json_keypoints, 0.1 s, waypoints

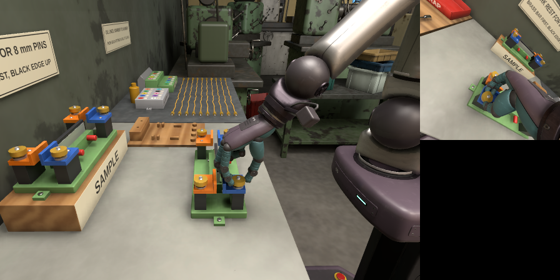R 426 75 97, 0 0 -100, 100 0 0, 21, tips 14 29 124, 24 65 126, 6 65 124, -10 43 56, -22 42 51. Base. Camera 502 532 408, -3 -90 -44, -100 2 1
{"arm": {"points": [426.8, 75.4, 216.8, 405.7, 75.4, 96.9, 447.2, 75.4, 96.8], "thumb": [13.7, 28.8, 124.1], "index": [23.8, 65.3, 125.6], "middle": [5.7, 65.2, 124.2], "ring": [-10.5, 43.5, 56.2], "little": [-21.9, 41.6, 50.7]}, "base": [0.0, 0.0, 0.000]}

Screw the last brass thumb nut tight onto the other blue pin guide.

{"arm": {"points": [427.5, 76.0, 215.9, 413.7, 79.1, 96.0, 440.6, 73.2, 95.9], "thumb": [19.6, 41.6, 121.1], "index": [23.0, 58.5, 124.2], "middle": [6.4, 62.1, 123.6], "ring": [-10.7, 43.7, 56.1], "little": [-21.2, 40.8, 51.3]}, "base": [0.2, 0.0, 0.000]}
